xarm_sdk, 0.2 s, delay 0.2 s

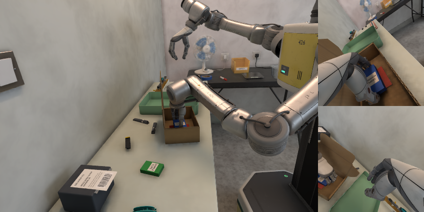R 597 -195 1105, 0 0 -100, 100 0 0, 24, tips 15 31 135, 25 71 135, 6 71 135, -11 72 131. L 624 6 816, 0 -1 -100, -4 100 -1, 83, tips 11 -3 133, 25 -102 136, 7 -102 135, -11 -102 131. Base. Camera 678 844 1257, 5 -93 -38, -100 -2 -9
right.set_servo_cartesian([596.8, -194.6, 1105.1, 180.0, -0.1, 90.1])
right.set_gripper_position(197)
right.move_thumb(15.2, 30.6, 134.5)
right.move_index(24.6, 70.8, 135.1)
right.move_middle(6.4, 70.7, 135.2)
right.move_ring(-11.2, 71.6, 131.4)
left.set_servo_cartesian([624.0, 6.3, 815.9, -179.4, -0.1, -177.6])
left.set_gripper_position(681)
left.move_thumb(10.8, -2.8, 133.5)
left.move_index(25.1, -101.9, 135.7)
left.move_middle(6.6, -102.1, 135.0)
left.move_ring(-11.1, -102.2, 131.2)
base.move(0.0, 0.0, 0.0)

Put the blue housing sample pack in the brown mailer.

right.set_servo_cartesian([596.9, -194.8, 1104.9, 180.0, 0.0, 90.1])
right.set_gripper_position(194)
right.move_thumb(15.4, 30.6, 134.6)
right.move_index(24.7, 71.0, 135.2)
right.move_middle(6.4, 70.9, 135.3)
right.move_ring(-11.2, 71.7, 131.4)
left.set_servo_cartesian([624.1, 6.6, 811.6, -179.3, 0.0, -177.5])
left.set_gripper_position(557)
left.move_thumb(9.8, -14.9, 133.5)
left.move_index(24.8, -96.8, 136.4)
left.move_middle(6.5, -98.3, 135.0)
left.move_ring(-11.1, -100.0, 131.4)
base.move(0.0, -0.1, 0.0)
